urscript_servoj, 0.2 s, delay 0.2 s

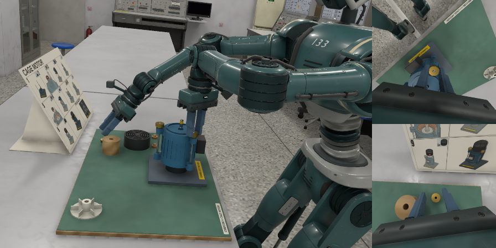R joints 81 31 -110 65 -111 31 37, 679 -204 63, 59 15 -79, 25 -97 1, 40. L joints 87 22 -90 103 -93 89 -152, 412 31 172, 0 0 -100, 79 61 0, 23. Torso joints 427. Base. Camera 571 962 540, -13 -93 -35, -99 10 11
servoj([1.4174, 0.5440, -1.9136, 1.1378, -1.9352, 0.5448, 0.6416]) # right
rq_move(161) # right
servoj([1.5156, 0.3765, -1.5771, 1.7890, -1.6251, 1.5555, -2.6462]) # left
rq_move(201) # left
set_torso([0.427])
set_base([0.000, 0.000, 0.0000])

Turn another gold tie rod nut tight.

rq_move(176) # left
